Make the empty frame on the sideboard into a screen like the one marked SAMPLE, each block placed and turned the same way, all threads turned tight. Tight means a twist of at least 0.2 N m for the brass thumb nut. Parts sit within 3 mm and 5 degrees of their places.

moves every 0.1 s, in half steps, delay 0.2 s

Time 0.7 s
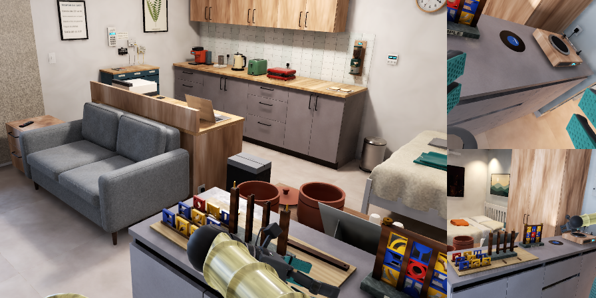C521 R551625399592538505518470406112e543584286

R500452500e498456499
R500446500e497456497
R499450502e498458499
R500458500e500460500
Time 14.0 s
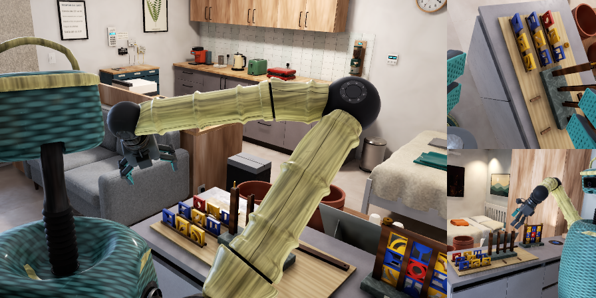C521 R453609492508579561594473523112e566545439

R472512539505486510500
R478510529503492505500
R482506521
R490504512502498501500
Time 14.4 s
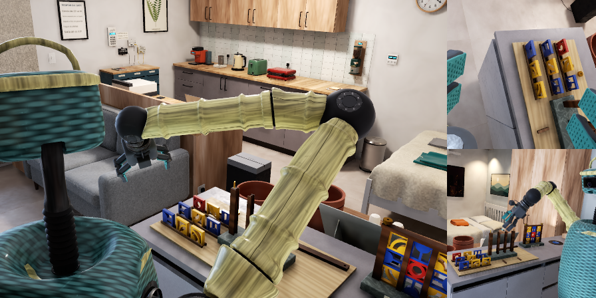C521 R446612502494577563592479534112e568553447

hold
hold
hold
R510508513500500500460
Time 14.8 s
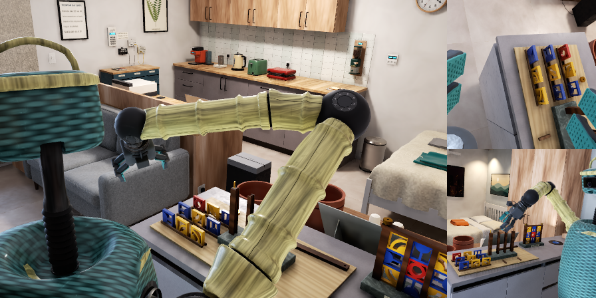C521 R444613505493577564592480535112e567554449

R525522529500500500460
R543534545497498500460
R555542552494498500460
R562550560488494498470
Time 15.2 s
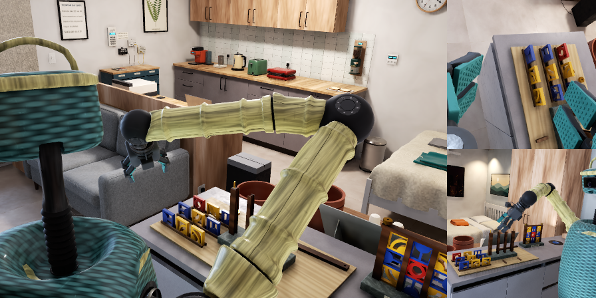C521 R448616509493577564591480535075e569557450

R565554563481490497500e553570506
R567556567477488496500
R569556567474488496500
R569556567474486496500
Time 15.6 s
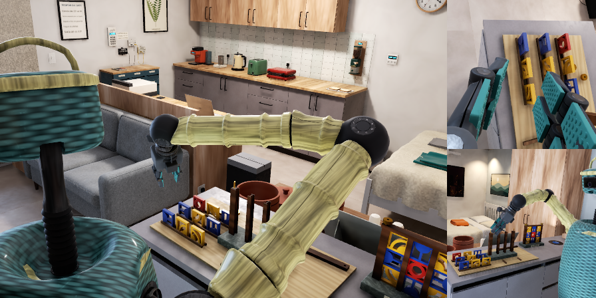C521 R462627522490583554589483542040e579569450

R566554564474486494500
R565554566475486492500
R567556567475486492500e505546525
R569556567475486489500e497544531
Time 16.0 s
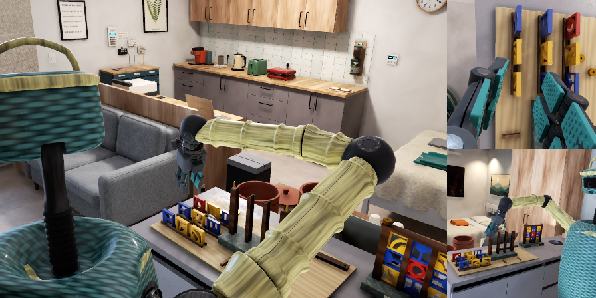C521 R477639537489593536583489554040e586581452

R569554567475484489500
R567552567475484489500
R567552567476484488500
R567554567479486488500
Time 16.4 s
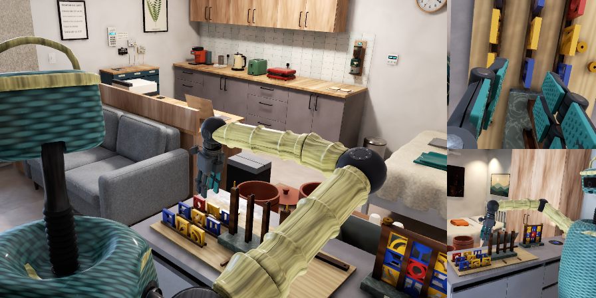C521 R492652551492598516576496565040e585590459

R562554563483488489500
R549558547491492492500
R532558530
R515544516
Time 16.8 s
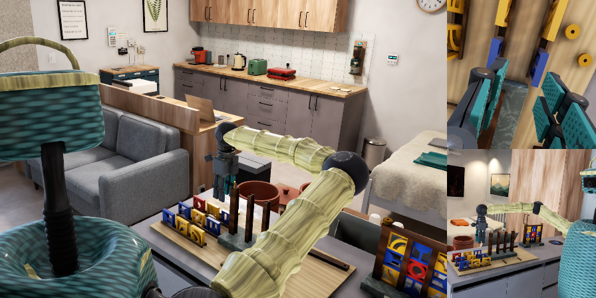C521 R506664565498600500569501573040e579596468

R503528505
R497514500501500498500
hold
R498498499
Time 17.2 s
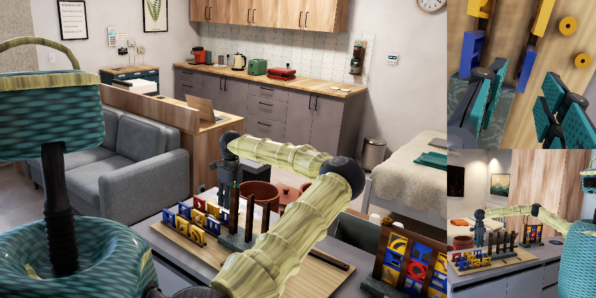C521 R510673568499600500568501573040e578601470

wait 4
R497498500
hold
hold
hold
